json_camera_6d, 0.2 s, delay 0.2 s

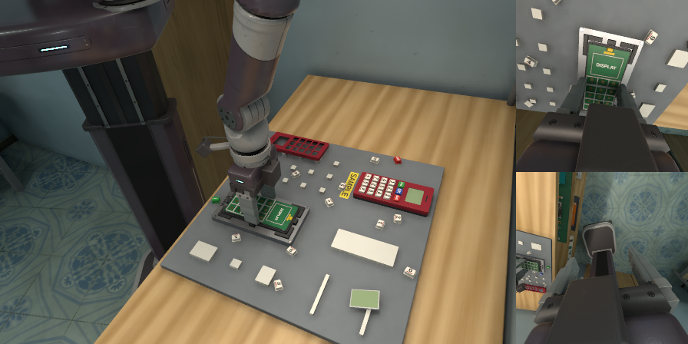R -463 1 511, 12 73 67, -99 9 9, 94. L 4 63 718, 12 73 67, -46 64 -62, 59. Base. Camera 572, -12 -73 -67
{"right": {"position": [-0.463, 0.001, 0.511], "rotation": [-0.005, 0.675, -0.738, -0.993, 0.086, 0.086], "gripper": 0.094}, "left": {"position": [0.004, 0.063, 0.718], "rotation": [0.879, 0.236, -0.414, -0.461, 0.639, -0.615], "gripper": 0.059}, "base": [0.000, 0.000, 0.000]}

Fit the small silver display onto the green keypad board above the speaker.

{"right": {"position": [-0.463, 0.001, 0.511], "rotation": [-0.005, 0.674, -0.738, -0.993, 0.086, 0.086], "gripper": 0.094}, "left": {"position": [0.004, 0.063, 0.718], "rotation": [0.879, 0.236, -0.414, -0.461, 0.639, -0.615], "gripper": 0.074}, "base": [0.000, 0.000, 0.000]}
